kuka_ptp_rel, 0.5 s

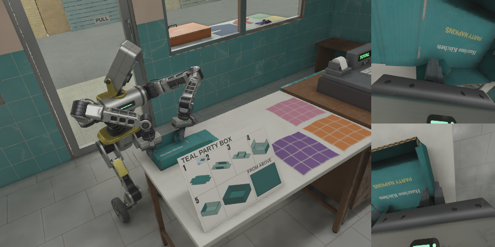R joints 127 15 -128 92 -51 67 65, 451 -65 879, 0 0 -100, -14 -99 0, 8. L joints 116 44 -112 104 118 -72 44, 426 137 877, -4 -25 -97, -15 -96 26, 0. Torso joints 267. Base. Camera 1429 -540 1732, -69 49 -54, 63 77 -10

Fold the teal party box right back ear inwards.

R: GRIP(6.0)
L: PTP_REL {A1 0.39, A2 0.49, A3 0.17, A4 2.66, A5 -0.50, A6 0.61, A7 2.16}
